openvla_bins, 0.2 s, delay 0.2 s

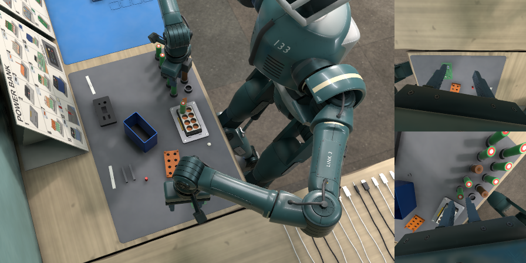R -66 -162 1597, -5 47 88, 41 -80 44, 26. L -30 192 1365, -5 47 88, -99 10 -11, 62. Base. Camera 1432, 6 -47 -88

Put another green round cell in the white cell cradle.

127 133 137 128 128 128 60 128 128 128 128 128 128 143 128 128 128
